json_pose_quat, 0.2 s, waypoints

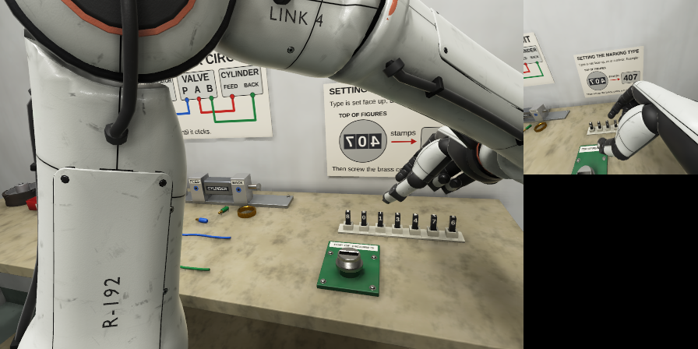R 530 -303 1080, 45 56 -70, 87 -46 19, 33, tips 21 26 177, 22 99 178, 9 62 106, -14 57 94, -30 55 85. Base. Camera -80 -171 1331, 92 20 -33, 18 -98 -11
{"arm": {"position": [0.530, -0.303, 1.080], "rotation": [0.119, -0.771, -0.506, -0.368], "gripper": 0.033, "thumb": [0.021, 0.026, 0.177], "index": [0.022, 0.099, 0.178], "middle": [0.009, 0.062, 0.106], "ring": [-0.014, 0.057, 0.094], "little": [-0.030, 0.055, 0.085]}, "base": [0.000, 0.000, 0.000]}

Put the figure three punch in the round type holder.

{"arm": {"position": [0.576, -0.316, 1.056], "rotation": [0.138, -0.771, -0.534, -0.318], "gripper": 0.022, "thumb": [0.021, 0.036, 0.177], "index": [0.021, 0.094, 0.178], "middle": [0.009, 0.062, 0.105], "little": [-0.030, 0.054, 0.086]}}
